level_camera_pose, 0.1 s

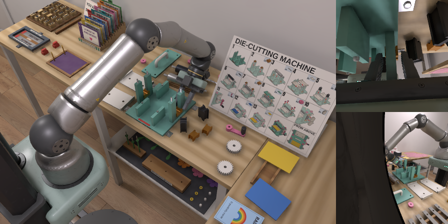R 7 921 870, -44 71 -55, 78 1 -62, 33. Camera 981, -4 74 67, 100 5 0
R502730467456571445578501438033

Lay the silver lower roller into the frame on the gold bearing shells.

R506723472456571446578500437033
